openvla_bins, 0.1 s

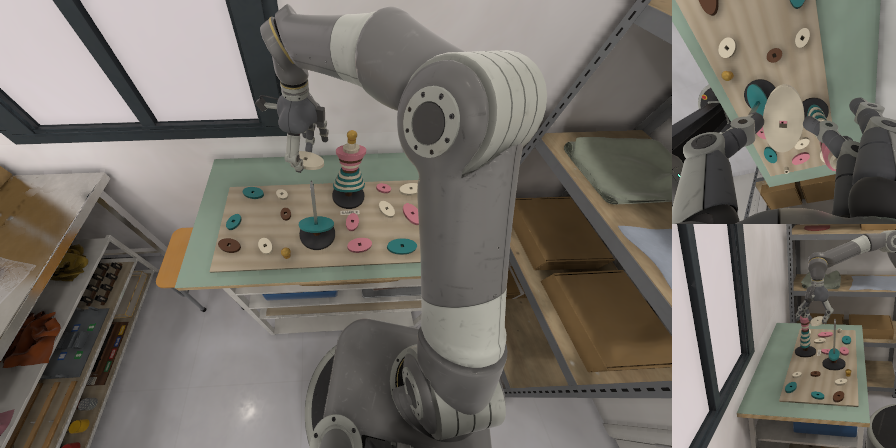R -89 -191 711, 0 55 84, 29 -80 53, 53, tips 0 -40 176, 30 94 176, 0 36 178, -30 94 176. Base. Camera 768, 0 -56 -83

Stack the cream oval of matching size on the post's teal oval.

133 135 111 128 135 140 63 128 128 128 128 128 128 128 128 128 128 128 128 128 128 128
